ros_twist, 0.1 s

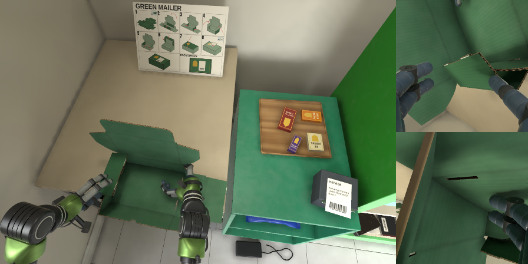R 661 -101 34, 54 63 -56, -83 50 -25, 76, tips 0 -51 145, 12 42 145, -12 42 146. L 555 97 145, 73 -34 -59, -40 48 -78, 71, tips 0 43 146, 12 -45 146, -12 -44 147. Base. Camera 391 -256 859, 49 9 -87, 12 -99 -4

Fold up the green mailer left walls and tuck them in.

right_twist: {linear: {x: 0.000, y: 0.000, z: 0.000}, angular: {x: 0.00, y: 0.00, z: 0.00}}
right_gripper: {position: 0.074}
right_thumb: {thumb_x: 0.000, thumb_y: 0.000, thumb_z: 0.000}
right_index: {index_x: 0.000, index_y: 0.000, index_z: 0.000}
right_middle: {middle_x: 0.000, middle_y: 0.000, middle_z: 0.000}
left_twist: {linear: {x: -0.052, y: -0.005, z: -0.008}, angular: {x: -0.99, y: 0.30, z: 0.81}}
left_gripper: {position: 0.072}
left_thumb: {thumb_x: 0.000, thumb_y: 0.000, thumb_z: 0.000}
left_index: {index_x: 0.000, index_y: 0.000, index_z: 0.000}
left_middle: {middle_x: 0.000, middle_y: 0.000, middle_z: 0.000}
cmd_vel: {linear: {x: 0.000, y: 0.000}, angular: {z: 0.00}}
